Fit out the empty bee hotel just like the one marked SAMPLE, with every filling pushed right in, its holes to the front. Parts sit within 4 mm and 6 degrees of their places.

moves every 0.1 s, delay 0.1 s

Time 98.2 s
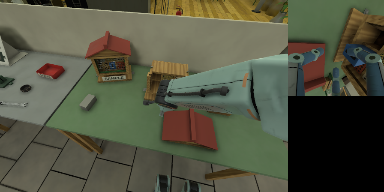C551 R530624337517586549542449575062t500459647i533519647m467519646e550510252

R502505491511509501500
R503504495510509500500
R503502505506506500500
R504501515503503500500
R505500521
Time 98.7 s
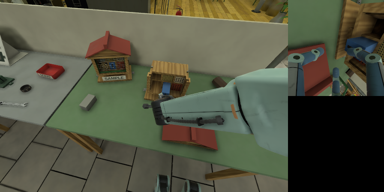C551 R532626337523577559552439560062t500459647i533519647m467519646e548510252

R505500523
R506500524
R505500524
R505500524
R505499523
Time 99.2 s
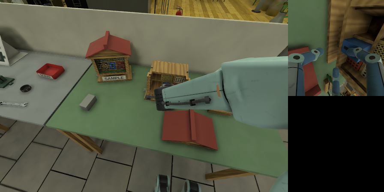C551 R535626350524577559552439559062t500459647i533519646m467519646e547513259

R505499520
R503500516i499500500
R502500512
R502500508
R501500505i500501500
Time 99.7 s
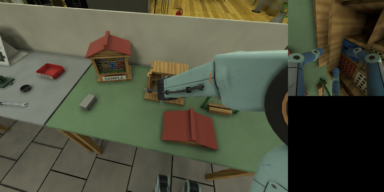C551 R537626359524577559552439559061t500459647i532518646m467519646e546516264

Ri502502501
Ri504505501
Ri506507502
R500500499t500496500i509507501m494504500
R499495492t500487500i520513500m486508500
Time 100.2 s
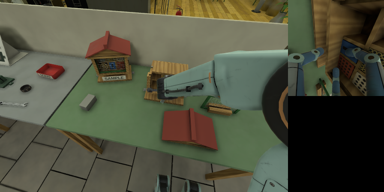C551 R537626359523577560552438559060t500459647i531517646m467519646e546516265

R496490483i522515499
R494483471t500491500i520513498
R493479464i506504499
R498477465499498500500i497498500
R505477472499496500500i494496501
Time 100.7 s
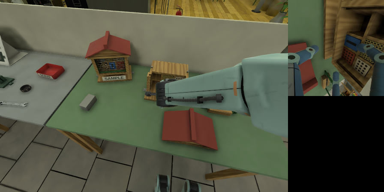C551 R534618346523577560552438559097t500446647i553531645m454527646e549511254

R519476485498494499500
R531474495497492499500
R534477500497491500500
R531479502497491500500
R527481503498492499500
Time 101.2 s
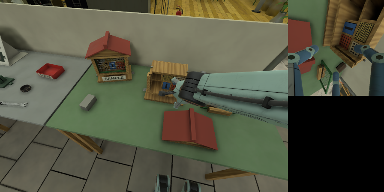C551 R547605340515579559543441568093t500446647i548528646m453527646e556506236

R524483502498493498500
R524485502498494498500
R524486502498494499500
R525487503498493499500
R525489504498493499500
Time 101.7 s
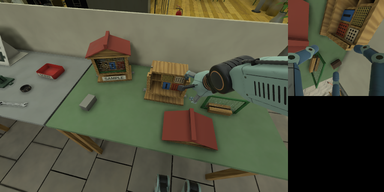C551 R560596341508581558533443575093t500446647i548528646m453527646e556505229

R528490506498492498500
R531492507498491498500
R537495510498490498500
R543500515497489498500
R549509521497487497500
